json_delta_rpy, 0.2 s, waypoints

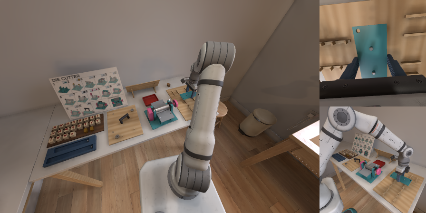R 593 -230 71, 0 1 -100, 98 18 0, 63. Base. Camera 1 135 657, 65 -13 -75, -19 -98 0

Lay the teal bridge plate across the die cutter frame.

{"arm": {"position": {"x": -5.5, "y": 12.4, "z": 53.7}, "rotation": {"roll": -0.5, "pitch": 0.1, "yaw": 0.5}, "grip": 0.49}, "base": {"forward": 0.1, "left": 0.0, "turn_left": 0.0}}
